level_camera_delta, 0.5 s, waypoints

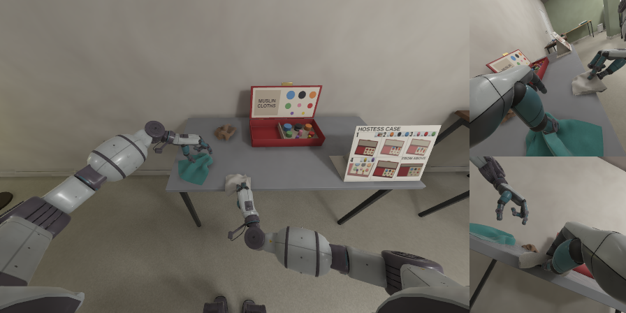R 21 709 416, -20 55 81, 1 -83 56, 0, tips 21 47 154, 25 68 156, 9 54 86. L -176 615 560, 34 94 -3, -89 32 -33, 53, tips 22 -8 153, 22 -108 155, 9 -54 93. Base. Head 0 48. Camera 732, 0 74 67, 100 0 0

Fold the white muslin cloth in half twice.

R500489501t501517494i503484495m500501493 L500500500500500500501t500501500i500500500m500500500 B500500500 E500500
